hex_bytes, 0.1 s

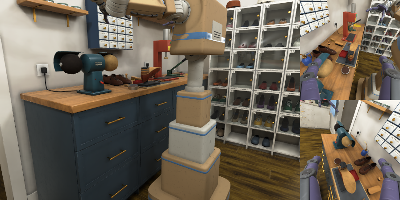R 150 -251 1597, -86 40 -32, -44 -27 86, 126, tips 0 -74 146, 0 74 147. L -197 -229 1228, 35 38 86, 94 -11 -33, 126, tips 0 75 146, 0 -74 147. Base. Camera 1135, 0 22 98, 100 0 0

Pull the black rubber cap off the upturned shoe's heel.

80680080280080080000080080080080080080080080080080080080000080080080080080080087A8717F7
